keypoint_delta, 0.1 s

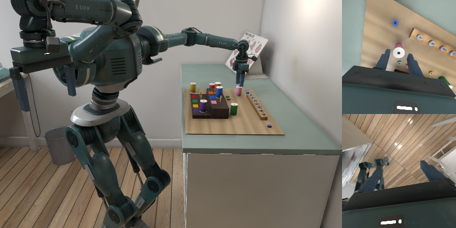R -284 229 620, 0 100 0, -59 0 -81, 110. L 388 485 1540, 0 100 -1, 15 -1 -99, 47. Base. Camera 568, 0 40 92, 100 0 0

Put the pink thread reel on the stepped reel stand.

R500500500 L500516500500500500500500500 B500500500
